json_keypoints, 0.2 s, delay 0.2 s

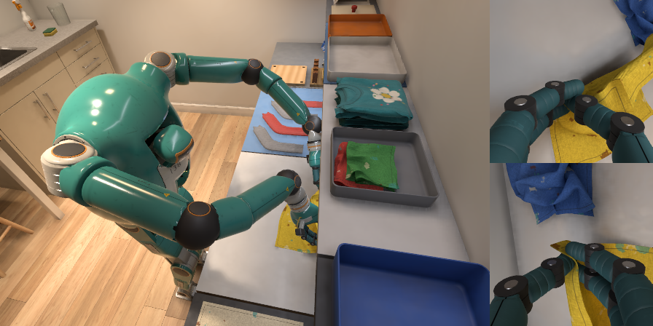R 607 -114 105, 48 -17 -86, -87 0 -49, 0, tips 0 -4 145, 12 3 146, -12 3 148. L 613 99 87, 27 -59 -76, -49 -76 42, 0, tips 0 0 145, 12 3 145, -12 -7 148. Base. Camera 526 -557 877, -20 67 -71, 97 22 -7
{"right": {"points": [549.3, -93.6, 208.6, 615.4, -114.2, 110.1, 597.9, -114.2, 100.4], "thumb": [0.0, -4.1, 145.4], "index": [11.5, 2.6, 146.4], "middle": [-11.5, 2.7, 147.8]}, "left": {"points": [580.5, 170.6, 178.4, 608.4, 91.9, 91.7, 618.2, 107.1, 83.3], "thumb": [0.0, 0.4, 144.8], "index": [11.5, 3.4, 145.0], "middle": [-11.5, -7.4, 147.7]}, "base": [0.0, 0.0, 0.000]}

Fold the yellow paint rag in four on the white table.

{"right": {"points": [557.0, -98.1, 210.6, 624.4, -118.9, 113.0, 607.1, -118.9, 103.1], "thumb": [0.0, 25.0, 125.8], "index": [11.5, -20.9, 132.8], "middle": [-11.5, -23.4, 132.1]}, "left": {"points": [603.3, 162.2, 179.7, 636.8, 86.2, 92.5, 646.5, 101.9, 84.9], "thumb": [0.0, -26.9, 125.3], "index": [11.5, 22.9, 132.6], "middle": [-11.5, 18.6, 132.8]}}
